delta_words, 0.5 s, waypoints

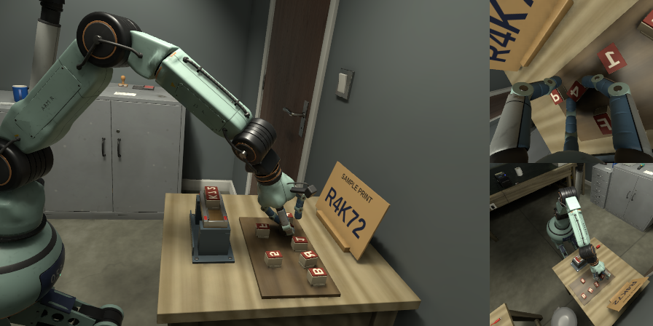R 159 415 735, 46 85 25, -75 53 -41, 38, tips 0 -26 147, 23 14 147, -24 13 147. Base. Camera 458, 4 35 94, 99 -12 0

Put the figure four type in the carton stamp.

R up 6 close 7t500502500i496498499m504499499 B500500500
